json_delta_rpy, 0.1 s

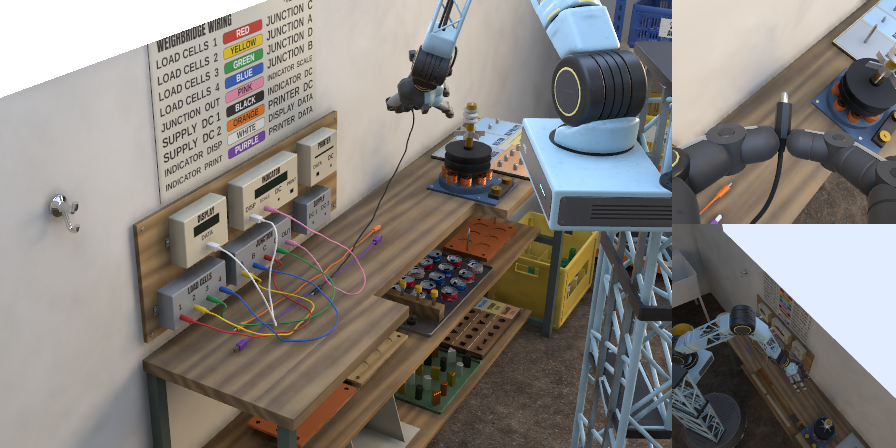R 358 -700 1144, 9 -75 -66, -98 -19 8, 5, tips 0 -16 159, 30 99 174, 0 12 161, -30 98 175. Base. Camera 536 1766 2041, 1 -89 -45, -100 -1 1

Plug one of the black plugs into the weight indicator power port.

{"arm": {"position": {"x": -5.4, "y": -10.7, "z": 14.5}, "rotation": {"roll": -0.5, "pitch": 0.1, "yaw": 2.3}, "grip": 0.00, "thumb": {"thumb_x": 0.0, "thumb_y": 1.0, "thumb_z": -1.0}, "index": {"index_x": 0.0, "index_y": -2.4, "index_z": 0.7}, "middle": {"middle_x": 0.0, "middle_y": -1.0, "middle_z": -1.0}, "ring": {"ring_x": 0.0, "ring_y": -1.3, "ring_z": 0.6}}}
